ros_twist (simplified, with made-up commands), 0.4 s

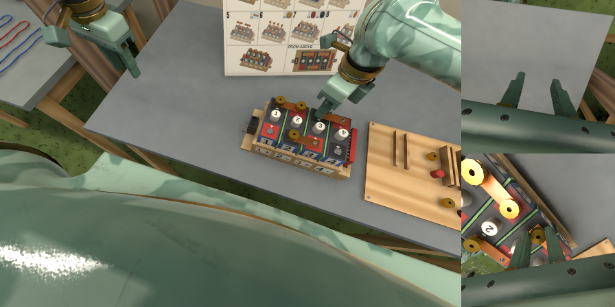R 459 -116 112, 0 0 -100, 88 -48 0, 23. L 373 368 174, 0 0 -100, 13 99 0, 42. Base. Head 19 68. Camera 119 19 496, 36 12 -92, 32 -95 0

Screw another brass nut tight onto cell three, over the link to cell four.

right_twist: {linear: {x: 0.002, y: 0.001, z: 0.000}, angular: {x: 0.00, y: 0.00, z: -1.46}}
right_gripper: {position: 0.000}
left_twist: {linear: {x: 0.000, y: 0.000, z: 0.000}, angular: {x: 0.00, y: 0.00, z: 0.00}}
left_gripper: {position: 0.042}
cmd_vel: {linear: {x: 0.000, y: 0.000}, angular: {z: 0.000}}
head: {pan: 0.00, tilt: 0.00}
